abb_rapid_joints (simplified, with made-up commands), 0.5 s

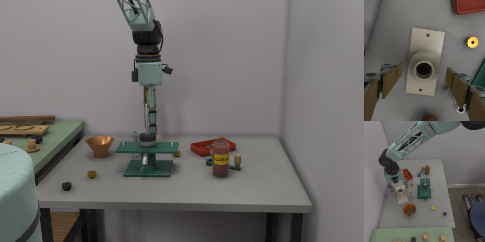R joints 55 69 61 0 50 -114, 613 -823 87, 0 0 -100, -86 51 0, 94. Torso joints 150. Base. Camera -550 45 512, 72 -64 -27, -66 -75 -1
MoveAbsJ [54.6,68.7,61.3,-0.2,50.2,-114.1], v10, fine, tool0;
g_MoveTo 93.5;
Set_torso [149.7];
Set_base [0.0,0.0,0.0];

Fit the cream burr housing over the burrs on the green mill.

MoveAbsJ [54.7,71.3,60.6,-0.2,48.1,-114.1], v100, fine, tool0;
Set_base [-0.1,0.0,0.0];
